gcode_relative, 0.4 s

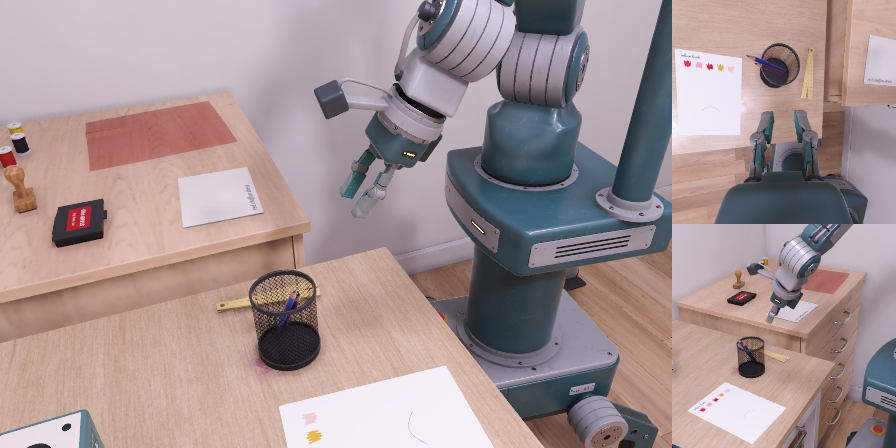R 364 232 218, 49 -14 -86, 17 -95 26, 23. Camera 476 727 506, -15 -83 -53, -98 20 -4

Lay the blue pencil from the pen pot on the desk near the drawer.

G91 G1 X4.4 Y20.2 Z-21.2 A-6.1 B-12.5 C6.8 S23.2
